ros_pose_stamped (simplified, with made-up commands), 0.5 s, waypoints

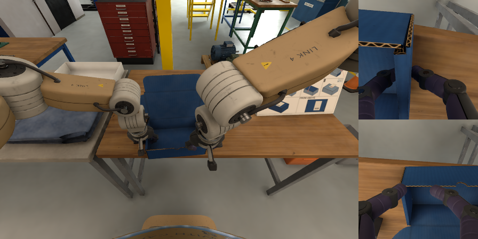R 347 -76 132, 27 -1 -96, -2 100 -2, 30, tips 0 -23 146, 0 23 147. L 429 146 33, 24 5 -97, -21 98 0, 4, tips 0 -3 144, 0 -24 145. Base. Head 0 49. Camera 99 0 565, 66 0 -75, 0 -100 0
right_pose: {position: {x: 0.3475, y: -0.0756, z: 0.1320}, orientation: {x: -0.012, y: 0.991, z: -0.008, w: 0.136}}
right_gripper: {position: 0.0302}
right_thumb: {thumb_x: 0.0000, thumb_y: -0.0234, thumb_z: 0.1461}
right_index: {index_x: 0.0000, index_y: 0.0234, index_z: 0.1469}
left_pose: {position: {x: 0.4291, y: 0.1457, z: 0.0331}, orientation: {x: -0.106, y: 0.987, z: 0.013, w: 0.124}}
left_gripper: {position: 0.0038}
left_thumb: {thumb_x: 0.0000, thumb_y: -0.0033, thumb_z: 0.1438}
left_index: {index_x: 0.0000, index_y: -0.0237, index_z: 0.1450}
base: {forward: 0.0000, left: 0.0000, turn_left: 0.000}
head: {pan: 0.001, tilt: 0.851}

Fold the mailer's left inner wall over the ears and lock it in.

right_pose: {position: {x: 0.3439, y: -0.0772, z: 0.1318}, orientation: {x: -0.011, y: 0.991, z: -0.010, w: 0.131}}
right_gripper: {position: 0.0299}
right_thumb: {thumb_x: 0.0000, thumb_y: -0.0231, thumb_z: 0.1461}
right_index: {index_x: 0.0000, index_y: 0.0237, index_z: 0.1471}
left_pose: {position: {x: 0.4360, y: 0.1459, z: 0.0328}, orientation: {x: -0.245, y: 0.962, z: 0.030, w: 0.119}}
left_gripper: {position: 0.0000}
left_thumb: {thumb_x: 0.0000, thumb_y: -0.0165, thumb_z: 0.1363}
left_index: {index_x: 0.0000, index_y: -0.0024, index_z: 0.1376}
base: {forward: -0.0003, left: 0.0001, turn_left: 0.000}
